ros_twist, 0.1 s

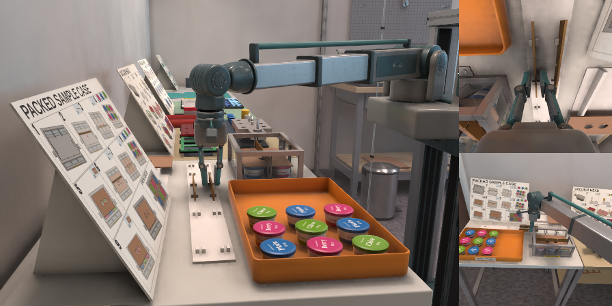R 771 444 29, 0 0 -100, 100 0 0, 16. Camera 832 1409 328, -11 -97 -24, -99 11 0

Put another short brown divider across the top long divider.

twist: {linear: {x: 0.001, y: 0.003, z: 0.005}, angular: {x: 0.00, y: 0.00, z: 0.00}}
gripper: {position: 0.000}
